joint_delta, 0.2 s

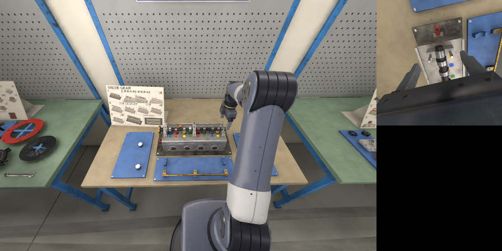R joints 8 44 72 1 65 -105, 573 -65 196, -1 1 -100, -99 -12 1, 88. Torso joints 588. Base. Head 0 48. Camera 20 153 778, 67 0 -74, 0 -100 0

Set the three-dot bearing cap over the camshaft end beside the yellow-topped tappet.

R550520488495487437500 B500500500 E500500
